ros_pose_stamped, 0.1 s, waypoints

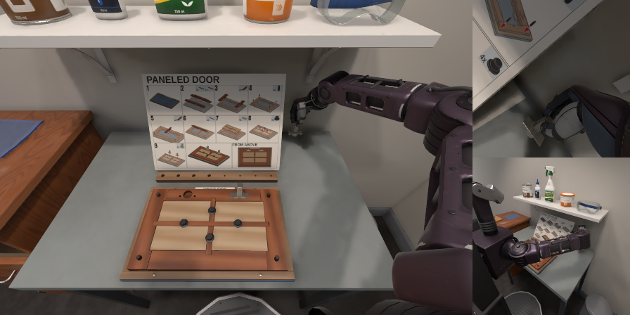R 630 -318 99, 0 0 -100, 100 9 0, 10, tips 13 27 104, 20 49 105, 5 50 106, -8 34 48, -18 34 44. Base. Camera 130 -16 518, 66 -12 -74, -17 -98 0
pose: {position: {x: 0.6300, y: -0.3179, z: 0.0992}, orientation: {x: -0.676, y: -0.737, z: -0.001, w: 0.001}}
gripper: {position: 0.0102}
thumb: {thumb_x: 0.0130, thumb_y: 0.0265, thumb_z: 0.1038}
index: {index_x: 0.0198, index_y: 0.0487, index_z: 0.1050}
middle: {middle_x: 0.0053, middle_y: 0.0501, middle_z: 0.1057}
ring: {ring_x: -0.0081, ring_y: 0.0340, ring_z: 0.0482}
little: {little_x: -0.0179, little_y: 0.0336, little_z: 0.0439}
base: {forward: 0.0000, left: 0.0000, turn_left: 0.000}

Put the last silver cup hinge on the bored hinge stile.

pose: {position: {x: 0.6083, y: -0.3145, z: 0.1237}, orientation: {x: -0.675, y: -0.738, z: 0.000, w: 0.002}}
gripper: {position: 0.0000}
thumb: {thumb_x: 0.0132, thumb_y: 0.0342, thumb_z: 0.1017}
index: {index_x: 0.0187, index_y: 0.0457, index_z: 0.1043}
middle: {middle_x: 0.0051, middle_y: 0.0457, middle_z: 0.1040}
ring: {ring_x: -0.0081, ring_y: 0.0343, ring_z: 0.0476}
little: {little_x: -0.0177, little_y: 0.0338, little_z: 0.0437}
base: {forward: 0.0000, left: -0.0005, turn_left: 0.000}
